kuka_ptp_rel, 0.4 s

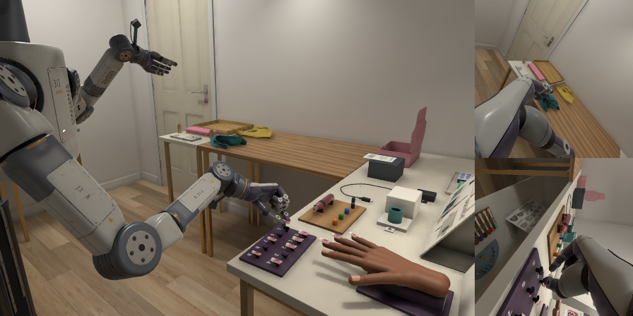R joints 30 8 -48 85 -25 -66 -1, 649 -78 43, 50 -62 -61, 79 62 2, 2, tips 15 35 125, 16 60 125, 7 44 73, -10 41 65, -21 39 58. L joints -19 67 59 137 32 -96 129, 419 543 464, 94 10 -34, 12 -99 6, 96, tips 15 12 123, 21 -106 124, 4 -106 125, -13 -107 122, -28 -104 102. Torso joints 700. Base. Camera 318 -798 467, 25 92 -29, 96 -27 -2

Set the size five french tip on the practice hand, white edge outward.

R: PTP_REL {A1 -0.80, A2 8.63, A3 3.97, A4 9.21, A5 8.09, A6 0.32, A7 -5.89}
R: GRIP(0.0)
